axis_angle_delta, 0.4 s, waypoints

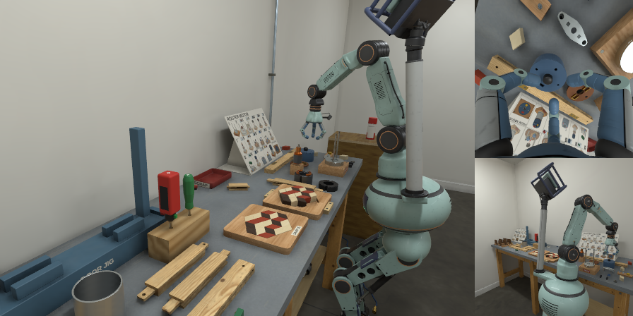R 354 -206 126, 0 1 -100, -12 99 1, 45, tips 0 -31 133, 26 15 133, -27 15 133. Base. Camera 60 1434 487, 39 -87 -29, -91 -42 2

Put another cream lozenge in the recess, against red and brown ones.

position: 0.8 -9.4 -7.2; rotation: -1.00 -0.04 0.06 0.8; gripper: 4.5; thumb: 0.0 0.0 0.0; index: 0.0 0.0 0.0; middle: 0.0 0.0 0.0
base: 0.0 0.0 0.0
